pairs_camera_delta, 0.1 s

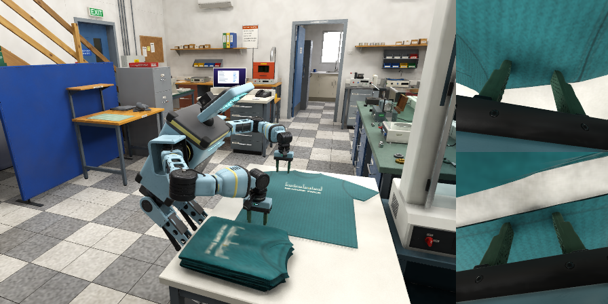R 123 304 1219, 1 95 32, -94 -10 33, 56. L 337 114 1772, 2 95 32, -94 -9 33, 56. Base. Camera 696, -1 -95 -32

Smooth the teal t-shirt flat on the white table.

R: position x=+0 y=+4 z=+1 rotation rx=+0.0 ry=-0.5 rz=-0.2 | L: position x=+0 y=+4 z=+1 rotation rx=+0.1 ry=+0.0 rz=+0.0 | base forward=+0 left=+0 turn_left=+0.0
